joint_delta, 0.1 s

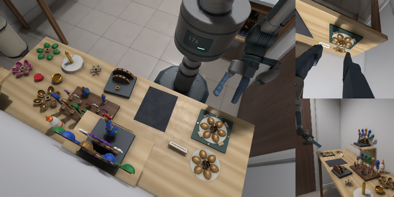R joints -43 39 142 34 -50 0, 450 250 124, 75 12 -65, -16 99 0, 60. Torso joints 244. Base. Camera 872 79 699, -40 -20 -89, -49 87 3

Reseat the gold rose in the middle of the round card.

done
